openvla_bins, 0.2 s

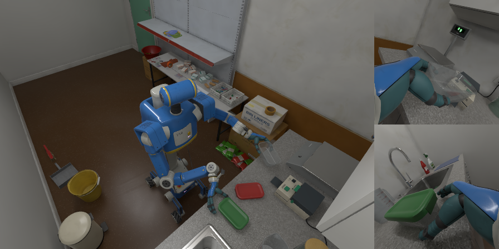R 203 473 1134, 60 76 -26, -78 46 -43, 96, tips 15 -14 122, 21 107 123, 4 110 124. L 506 168 1255, 24 89 -39, -97 19 -18, 70, tips 14 -4 124, 21 -90 125, 3 -89 125. Base. Camera 2082, 0 -69 -72

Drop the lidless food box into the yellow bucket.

138 138 120 128 128 128 254 129 124 127 128 132 126 128 129 128 128 128 128 128 128 128 146 128 128 128 128 128 128 128 128 128 128 128 128
